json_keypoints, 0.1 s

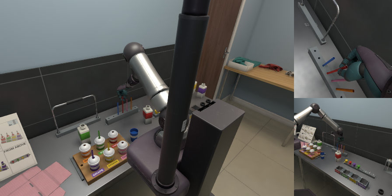R 655 -142 167, 0 0 -100, 87 50 0, 0, tips 15 36 124, 16 54 125, 6 44 68, -10 40 60, -21 40 54. Base. Camera -253 426 828, 64 -57 -52, -64 -77 5
{"arm": {"points": [655.3, -142.6, 287.0, 646.8, -147.5, 167.0, 664.1, -137.5, 167.0], "thumb": [14.8, 36.5, 124.3], "index": [16.3, 53.9, 125.4], "middle": [6.2, 43.6, 68.3], "ring": [-10.1, 40.4, 60.1], "little": [-21.3, 40.0, 54.1]}, "base": [0.0, 0.0, 0.000]}

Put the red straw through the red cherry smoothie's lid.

{"arm": {"points": [651.6, -139.3, 321.3, 642.9, -144.2, 201.3, 660.2, -134.2, 201.3], "thumb": [15.8, 45.4, 121.3], "index": [17.0, 47.1, 123.4], "middle": [6.2, 43.5, 66.1], "ring": [-10.1, 41.4, 57.1], "little": [-21.3, 41.0, 52.1]}, "base": [0.0, -0.1, 0.000]}
